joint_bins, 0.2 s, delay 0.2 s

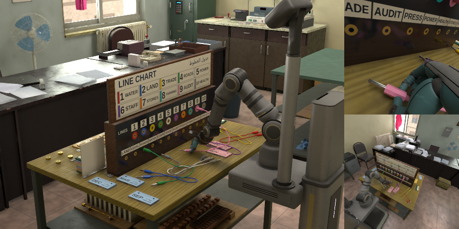R joints -13 38 -16 122 25 -23 43, 534 -38 9, 41 28 -87, 57 -82 0, 3, tips 14 27 91, 15 47 92, 5 37 56. Torso joints 553. Base. Camera -736 1706 942, 59 -74 -32, -79 -62 -1

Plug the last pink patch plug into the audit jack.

76 106 84 150 202 139 80 0 128 128 128 128 128 128 128 128 128 128 128 128 128
